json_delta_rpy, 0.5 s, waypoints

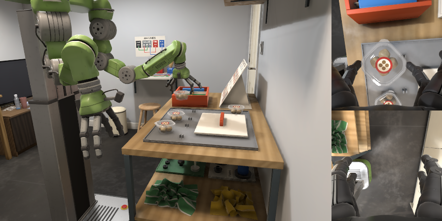R 417 -488 138, 18 1 -98, 3 -100 0, 126, tips 18 -74 147, 18 74 147, -18 74 147, -18 -74 147. L 502 286 133, 4 37 -93, 100 -9 0, 126, tips 19 98 131, 18 -104 128, -18 -60 148, -18 49 146. Base. Camera 747 -1057 412, -24 93 -28, 97 25 -3

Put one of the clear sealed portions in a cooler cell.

{"right": {"position": {"x": 0.1, "y": 0.9, "z": 0.5}, "rotation": {"roll": -0.1, "pitch": 0.0, "yaw": 0.0}}, "left": {"position": {"x": -24.3, "y": 127.6, "z": 12.9}, "rotation": {"roll": 0.0, "pitch": 0.0, "yaw": 32.0}, "thumb": {"thumb_x": 0.0, "thumb_y": -0.5, "thumb_z": 0.0}, "index": {"index_x": 0.0, "index_y": 0.4, "index_z": 0.3}, "middle": {"middle_x": 0.0, "middle_y": 15.9, "middle_z": 1.8}, "ring": {"ring_x": 0.0, "ring_y": -16.4, "ring_z": -0.9}}, "base": {"forward": 0.1, "left": -0.1, "turn_left": 0.0}}
